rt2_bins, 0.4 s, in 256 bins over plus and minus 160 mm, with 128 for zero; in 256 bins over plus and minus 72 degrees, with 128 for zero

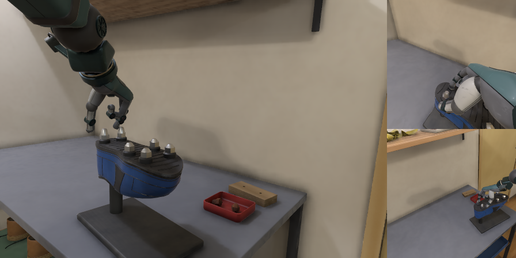R 345 420 225, -17 42 -89, 93 36 -1, 32, tips 16 14 124, 15 79 125, 7 44 67. Base. Camera 209 -186 328, 51 84 -17, 86 -51 4

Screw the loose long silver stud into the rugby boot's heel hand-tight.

0 110 109 167 98 127 158 174 128 130 128 128 128 128 128 128 130 128 128 128
